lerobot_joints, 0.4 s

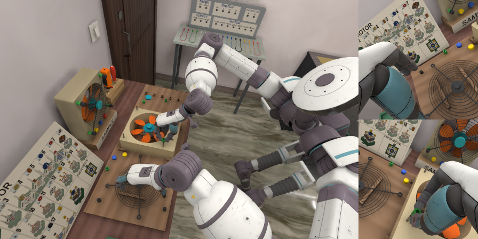R joints 146 40 -99 115 67 -84 100, 758 -71 974, 5 12 -99, 94 -35 1, 0, tips 22 44 153, 24 74 154, 9 55 79. L joints 133 45 -79 94 77 -72 30, 863 164 1018, 0 0 -100, -94 34 0, 119, tips 22 14 152, 30 -130 154, 6 -130 154. Torso joints 271. Base. Camera 860 443 1697, -20 -64 -74, -98 17 11
{"right_j1.pos": 145.8, "right_j2.pos": 39.7, "right_j3.pos": -98.7, "right_j4.pos": 114.7, "right_j5.pos": 66.8, "right_j6.pos": -84.3, "right_j7.pos": 99.5, "right_grip.pos": 0, "right_thumb_x.pos": 21.8, "right_thumb_y.pos": 44.2, "right_thumb_z.pos": 152.9, "right_index_x.pos": 24.0, "right_index_y.pos": 74.3, "right_index_z.pos": 154.3, "right_middle_x.pos": 8.9, "right_middle_y.pos": 55.4, "right_middle_z.pos": 78.6, "left_j1.pos": 132.7, "left_j2.pos": 45.3, "left_j3.pos": -79.2, "left_j4.pos": 94.2, "left_j5.pos": 77.0, "left_j6.pos": -72.4, "left_j7.pos": 30.3, "left_grip.pos": 100, "left_thumb_x.pos": 21.5, "left_thumb_y.pos": 13.6, "left_thumb_z.pos": 151.9, "left_index_x.pos": 29.9, "left_index_y.pos": -129.7, "left_index_z.pos": 153.6, "left_middle_x.pos": 5.8, "left_middle_y.pos": -130.2, "left_middle_z.pos": 154.5, "t1.pos": 271.3, "forward.pos": 0.0, "left.pos": 0.0, "turn_left.pos": 0.0}

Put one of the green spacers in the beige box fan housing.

{"right_j1.pos": 145.2, "right_j2.pos": 39.3, "right_j3.pos": -98.9, "right_j4.pos": 114.7, "right_j5.pos": 65.9, "right_j6.pos": -84.3, "right_j7.pos": 100.1, "right_grip.pos": 0, "right_thumb_x.pos": 22.8, "right_thumb_y.pos": 54.1, "right_thumb_z.pos": 150.0, "right_index_x.pos": 25.9, "right_index_y.pos": 64.0, "right_index_z.pos": 151.4, "right_middle_x.pos": 8.9, "right_middle_y.pos": 54.6, "right_middle_z.pos": 79.1, "left_j1.pos": 132.7, "left_j2.pos": 45.3, "left_j3.pos": -79.2, "left_j4.pos": 94.2, "left_j5.pos": 77.0, "left_j6.pos": -72.4, "left_j7.pos": 30.3, "left_grip.pos": 100, "left_thumb_x.pos": 21.5, "left_thumb_y.pos": 13.6, "left_thumb_z.pos": 151.9, "left_index_x.pos": 29.9, "left_index_y.pos": -129.7, "left_index_z.pos": 153.6, "left_middle_x.pos": 5.8, "left_middle_y.pos": -130.2, "left_middle_z.pos": 154.5, "t1.pos": 271.3, "forward.pos": 0.0, "left.pos": 0.0, "turn_left.pos": 0.0}
